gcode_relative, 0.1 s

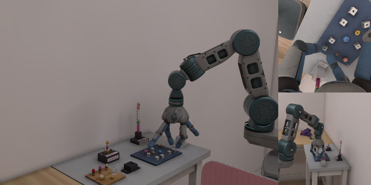R 511 153 50, 0 0 -100, 94 -35 0, 19, tips 0 -19 158, 124 0 138, 0 19 157, -124 0 138. Camera -74 1249 521, 56 -80 -21, -82 -57 1

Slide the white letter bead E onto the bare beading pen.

G91 G1 X-0.1 Y0.1 Z-6.1
